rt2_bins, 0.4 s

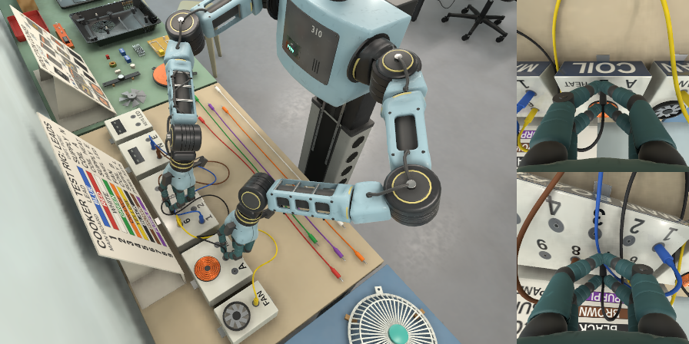R 545 34 82, 31 9 -95, -26 97 0, 0, tips 18 -4 130, 19 5 131, -19 8 131, -19 -8 131. L 485 239 80, 32 0 -95, 0 100 0, 0, tips 19 2 131, 19 -8 132, -19 -8 130, -19 9 130. Base. Camera 664 572 912, -36 -48 -80, -83 55 4

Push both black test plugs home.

0 128 129 134 128 128 128 209 128 104 136 128 159 142 128 160 142 128 96 142 128 128 134 128 128 128 210 128 156 137 128 95 143 128 97 141 128 158 141 128 128 128
